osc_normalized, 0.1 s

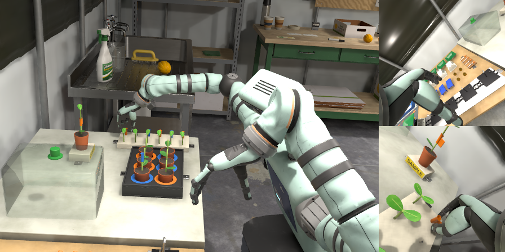R 588 -524 41, 0 0 -100, 99 -12 0, 9, tips 13 24 105, 13 54 106, 5 37 63. L 410 302 278, 0 0 -100, -100 0 0, 81, tips 13 10 103, 18 -89 104, 3 -90 105. Base. Camera 584 955 704, -14 -91 -40, -99 13 7

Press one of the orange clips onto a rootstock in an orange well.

[0.000, 0.000, 0.000, 0.000, 0.000, 0.000, 0.88, -0.006, 0.029, 0.000, 0.001, -0.025, 0.000, 0.000, 0.000, 0.000, 0.000, 0.000, 0.000, 0.000, 0.000, 0.000, -1.00, 0.000, 0.000, 0.000, 0.000, 0.000, 0.000, 0.000, 0.000, 0.000, 0.000, 0.000, 0.000]
